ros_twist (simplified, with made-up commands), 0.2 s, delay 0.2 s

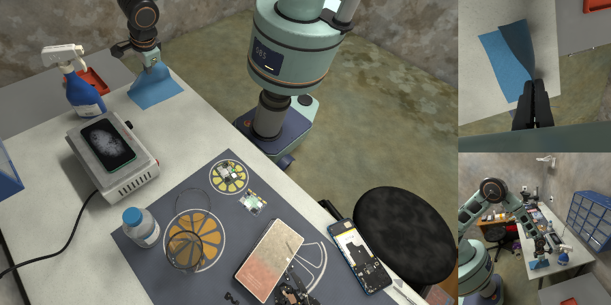R 558 -150 57, 0 -21 -98, 0 -98 21, 2. Camera 805 465 579, -40 -37 -84, -75 66 7

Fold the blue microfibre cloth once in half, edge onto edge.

twist: {linear: {x: -0.004, y: 0.030, z: -0.007}, angular: {x: -0.43, y: -0.01, z: 0.02}}
gripper: {position: 0.005}
